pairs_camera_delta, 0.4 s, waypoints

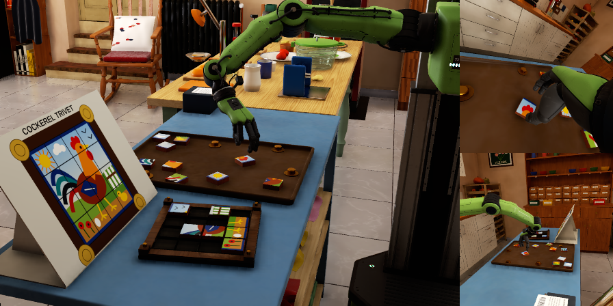R 44 -25 1521, 9 93 36, 54 26 -80, 56, tips 15 11 124, 24 82 126, 6 82 126, -10 40 66. Base. Camera 605, 1 -93 -37

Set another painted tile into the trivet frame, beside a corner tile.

position x=-1 y=+2 z=-2 rotation rx=+0.1 ry=+0.0 rz=+0.0 grip=-1 thumb thumb_x=+0 thumb_y=+0 thumb_z=+0 index index_x=+0 index_y=+0 index_z=+0 middle middle_x=+0 middle_y=+0 middle_z=+0 ring ring_x=+0 ring_y=+0 ring_z=+0 | base forward=-1 left=+0 turn_left=+0.1
